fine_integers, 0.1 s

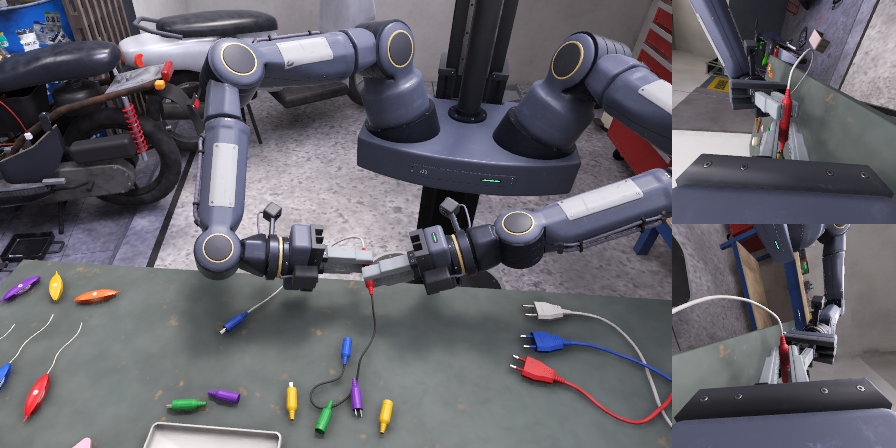R 501 -146 79, -35 92 -19, 9 23 97, 13. L 526 -126 75, 26 -91 -31, -26 25 -93, 13. Camera 1035 -61 597, -75 -18 -63, -24 97 0
50093,-14560,7892,2209,-21838,-17495,1316,52564,-12621,7473,-5687,24365,-18048,1296

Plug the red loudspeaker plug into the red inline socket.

49993,-14581,7899,2236,-21819,-17469,14,52698,-12535,7485,-5731,24331,-18026,0
